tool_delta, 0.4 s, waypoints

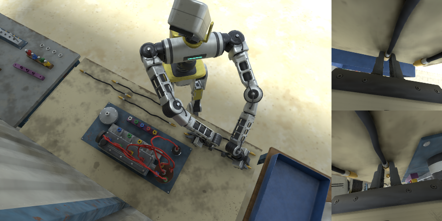R 147 1161 319, -57 76 32, -49 0 -87, 14. L 472 1161 139, 58 75 -32, 49 0 87, 14. Base. Camera 1176, 0 92 38, 100 -1 0

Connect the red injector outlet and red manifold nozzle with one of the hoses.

R493498493499505499486 L498500491500506500486 B500500500
